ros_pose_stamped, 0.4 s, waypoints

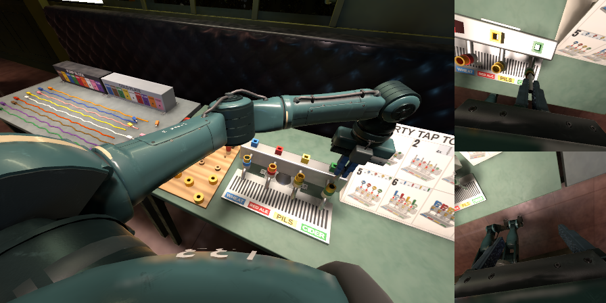R 309 -368 384, 0 0 -100, 0 -100 0, 110. L 523 -58 201, 1 0 -100, 10 -99 0, 9. Base. Head 32 45. Camera 99 43 585, 60 37 -71, 52 -85 0
right_pose: {position: {x: 0.3090, y: -0.3680, z: 0.3844}, orientation: {x: 1.000, y: 0.000, z: 0.001, w: 0.000}}
right_gripper: {position: 0.1100}
left_pose: {position: {x: 0.5230, y: -0.0579, z: 0.2009}, orientation: {x: -0.999, y: -0.052, z: -0.003, w: 0.002}}
left_gripper: {position: 0.0085}
base: {forward: 0.0000, left: 0.0000, turn_left: 0.000}
head: {pan: 0.551, tilt: 0.786}

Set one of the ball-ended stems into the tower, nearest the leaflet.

right_pose: {position: {x: 0.3090, y: -0.3680, z: 0.3839}, orientation: {x: 1.000, y: 0.000, z: 0.000, w: 0.000}}
left_pose: {position: {x: 0.5157, y: -0.0573, z: 0.2040}, orientation: {x: -0.999, y: -0.054, z: 0.004, w: 0.001}}
left_gripper: {position: 0.0000}
base: {forward: -0.0001, left: 0.0000, turn_left: 0.000}
head: {pan: 0.550, tilt: 0.786}
